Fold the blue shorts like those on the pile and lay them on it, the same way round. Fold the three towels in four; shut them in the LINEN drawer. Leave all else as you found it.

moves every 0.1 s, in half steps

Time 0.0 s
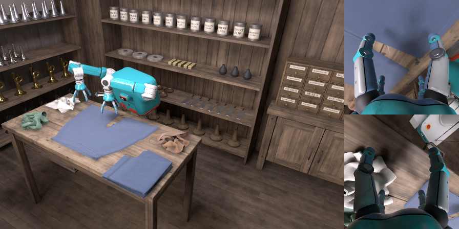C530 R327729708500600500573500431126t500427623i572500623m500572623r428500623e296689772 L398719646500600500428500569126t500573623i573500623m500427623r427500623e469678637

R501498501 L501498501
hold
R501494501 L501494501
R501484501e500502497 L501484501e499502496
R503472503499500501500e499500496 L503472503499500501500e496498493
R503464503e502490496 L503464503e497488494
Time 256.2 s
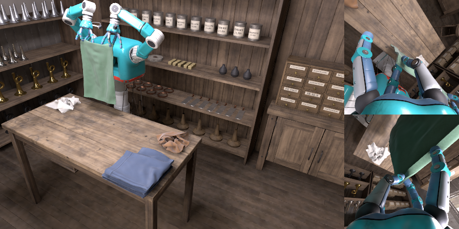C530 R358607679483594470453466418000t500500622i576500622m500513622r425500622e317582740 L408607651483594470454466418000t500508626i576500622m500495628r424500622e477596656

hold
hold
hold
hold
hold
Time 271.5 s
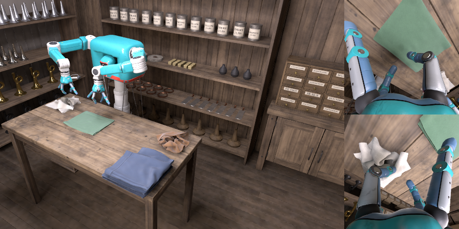C530 R313701677499600498451498413035t500476623i592500612m500524623r405500610e275641740 L378702641493599485451483415035t500524623i595500609m500476623r404500609e451631635

R443468524503500500500 L462464509510500496500
R451472521503500500500e478478526 L467470509507500496500
R464478514 L476476506506500497500
R474484511501500499500 L484482507e477488502
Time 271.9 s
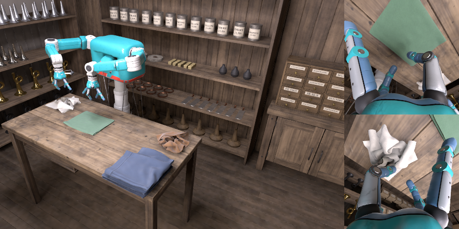C530 R302695681500600499451499413035t500476623i592500612m500524623r405500610e269637746 L371695642496600491450490414035t500524623i595500609m500476623r404500609e444629635

R487490507 L493490504
L499496501
hold
hold
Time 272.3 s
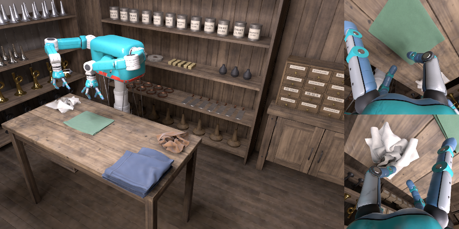C530 R300694682500600500451500413035t500476623i592500612m500524623r405500610e269636747 L370694643496600492450491414035t500524623i595500609m500476623r404500609e442628635

R490500504 L484498504501500499500
R476504506 L467500506
R459510509 L446502510501500499500
R452512510 L430504511504498499500
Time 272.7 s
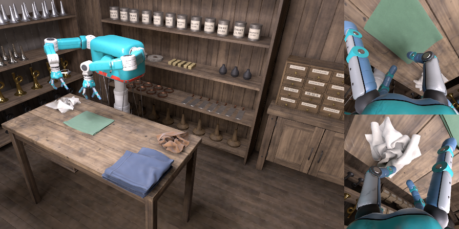C530 R295696683500600500451500413035t500476623i592500612m500524623r405500610e267637750 L363695644497600493450492414035t500524623i595500609m500476623r404500609e435629635

R447512511 L425506513
R446512510 L425504513501500499500
R444512511501500501500 L425504513503500497500
R447512511 L425504513504500499500
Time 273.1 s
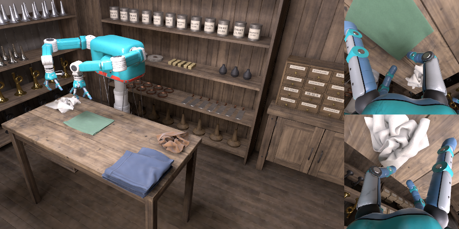C530 R283699685500600500451500413035t500476623i592500612m500524623r405500610e264639754 L346697646499600496451496413035t500524623i595500609m500476623r404500609e418632639

R447512511 L425506513503500500500
R447512511 L425506513503500500500
R447512511 L425504513504500499500
R447512511 L426504512
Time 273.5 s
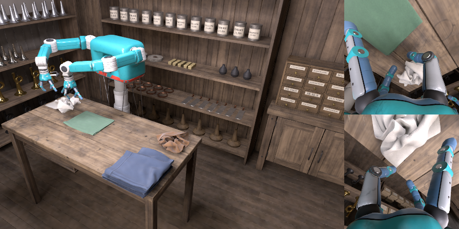C530 R272702687500600500451500413035t500476623i592500612m500524623r405500610e262641758 L330699649500600499451499413035t500524623i595500609m500476623r404500609e402636646

R457510510 L440502509501500499500
R470506506 L460500507
R486500502 L480498505
hold
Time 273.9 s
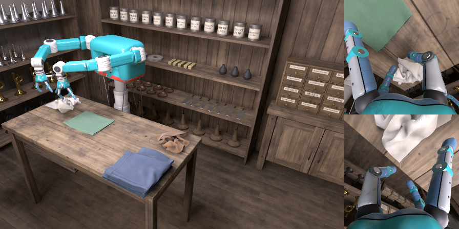C530 R264704688500600500451500413035t500476623i592500612m500524623r405500610e261642760 L320699650501600500451500413035t500524623i595500609m500476623r404500609e392638654

hold
hold
R501502501 L500500503503496500500t500508500m500492500
R501508501500502500500 L497504508507492499500
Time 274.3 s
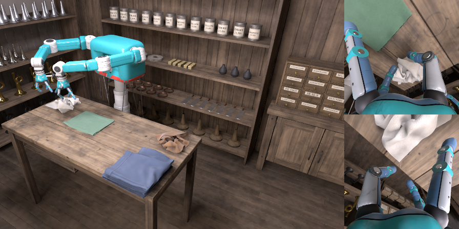C530 R264705688500600500451500413035t500476623i592500612m500524623r405500610e261642760 L320700650500600501452501412037t500525623i595500609m500475623r404500609e392638654

R501514504 L495510515510488496500
R501518504503502500500 L495512521513484496500
R501522504504504499500 L494514525516482496500
R501526504e503508494 L492516527517480495500
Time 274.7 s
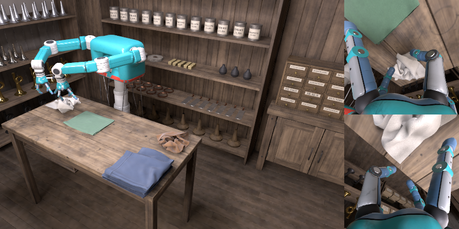C530 R264709688500600502449502414035t500476623i592500612m500524623r405500610e261645759 L318703655502599511462511408050t500532623i595500609m500468623r404500609e389642657

R500528506501504499500 L492518529517478495500t500500501
R498526504501504499500 L491518531519478496500
R501528504501504499500 L491518528519478496500
R501528504501504499500 L491520528517478495500
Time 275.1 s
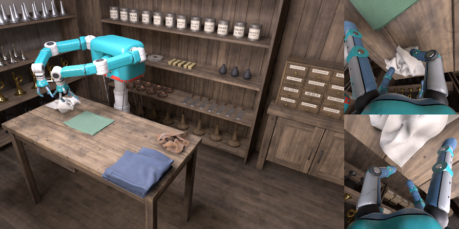C530 R264716689502600503446504416035t500476623i592500612m500524623r405500610e262647758 L316707661503597525478525406050t500532623i595500609m500468623r404500609e385647661

R498528504501504499500 L492524529517478495500
R501528504503504500500 L493530531517480495500
R501528504503504500500 L496540531513484496500
R501526504501504499500 L498548527507490499500
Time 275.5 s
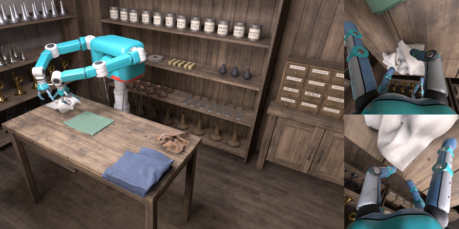C530 R264722689502600505444506417035t500476623i592500612m500524623r405500610e263651757 L314714667502593536493536407050t500532624i595500609m500468623r404500609e383653665

R501524504501504499500 L501548521
R500520503 L502542517
R500514503 L501532513
R500508503500502500500 L501522510
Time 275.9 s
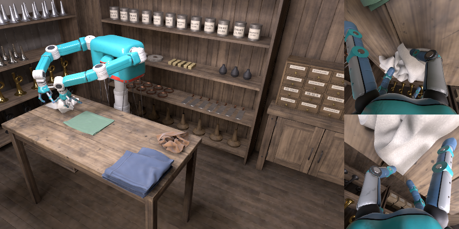C530 R264728690503600506442507419035t500476623i592500612m500524623r405500610e264654757 L314724671502593538495538408050t500532624i595500609m500468623r404500609e382658667

hold
R501498501 L501500501
hold
R501498501
L503498503
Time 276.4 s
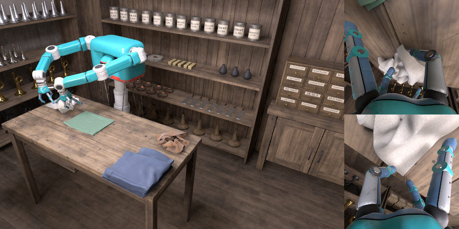C530 R264728690503600506442507419035t500476623i592500612m500524623r405500610e264655757 L314725672502593538494538407050t500532624i595500609m500468623r404500609e382659668

R501502501 L501502504
R501508501 L503510506
R501514501 L502518511
R501518501500498500500 L504522513
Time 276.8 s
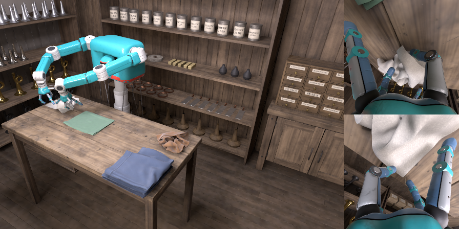C530 R264730690503600506442507419035t500476623i592500612m500524623r405500610e264656756 L314728673502593538494538407050t500532624i595500609m500468623r404500609e382661668

R501520501 L504524513
R500520500 L504524513
R500516500 L502518511
R501510501 L503512509500500497500
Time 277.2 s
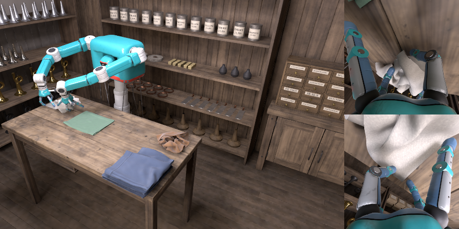C530 R264735690503600506442507419035t500476623i592500612m500524623r405500610e266659755 L315733675502593538494538408050t500532624i595500609m500468623r404500609e382664670

hold
hold
hold
hold
Lt500495500m500504500
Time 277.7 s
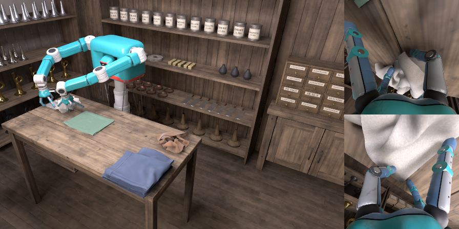C530 R264736690503600506442507419035t500476623i592500612m500524623r405500610e266659755 L315734676503593538495538408050t500532624i595500609m500468623r404500609e381664671

Lt500494500m500505500
L501498501t500494500
Lt500494500m500505500
Lt500494500m500505500
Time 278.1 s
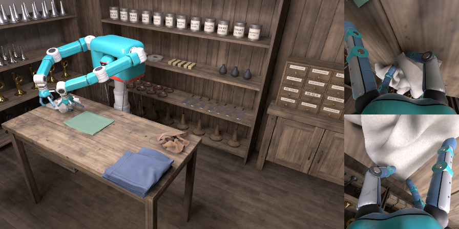C530 R264736690503600506442507419035t500476623i592500612m500524623r405500610e266659755 L315734676503593538495538408037t500524624i595500609m500474623r404500608e381664672

R501498501 Lt500494500m500505500
Lt500494500m500505500
Lt500494500m500505500
Lt500494500m500505500
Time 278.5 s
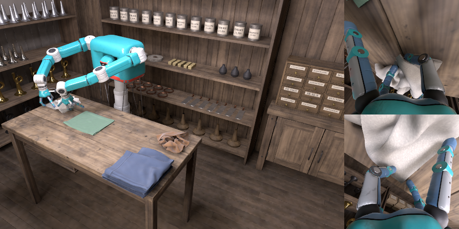C530 R264736690503600506442507419035t500476623i592500612m500524623r405500610e266659755 L315735676503593538495538408024t500517624i595500609m500479623r404500608e381664672

Lt500494500m500505500
Lt500494500m500505500
Lt500494500m500505500
Lt500494500m500505500
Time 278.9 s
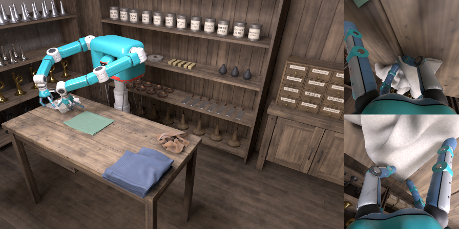C530 R264736690503600506442507419035t500476623i592500612m500524623r405500610e266659755 L315735676503593538495538408012t500510624i595500609m500484623r404500609e381664672

Lt500494500m500505500
Lt500494500m500506500
Lt500494499m500506499
Lt500493499m500506499
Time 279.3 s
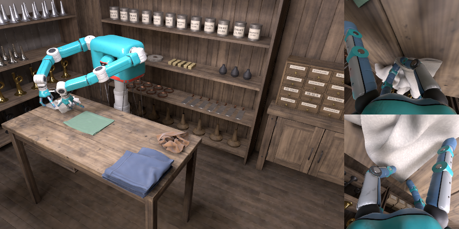C530 R264736690503600506442507419035t500476623i592500612m500524623r405500610e266659755 L315735676503593538495538408003t500505624i595500609m500488624r404500609e381664672

Lm500507499
Lt500495498m500504498
Lt500486491i499500500m500520489r502500502
Lt500476482i497500502m500532476r505500504
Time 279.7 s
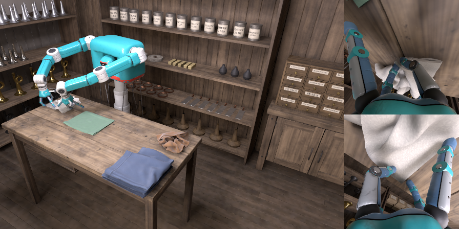C530 R264736690503600506442507419035t500476623i592500612m500524623r405500610e266659755 L315735676503593538495538408002t500504625i594500611m500488625r404500609e381664672

Lt500470476i495500504m500540466
Li495500504r505500504
Li496500503r505500504
Lr505500504
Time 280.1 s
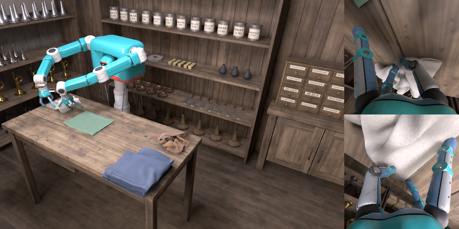C530 R264736690503600506442507419035t500476623i592500612m500524623r405500610e266659755 L315734676503593538495538408001t500503624i586500617m500488624r410500614e381664672

Li498500501r506500504
Lr506500504
Lr506500504
Li502500499r506500503
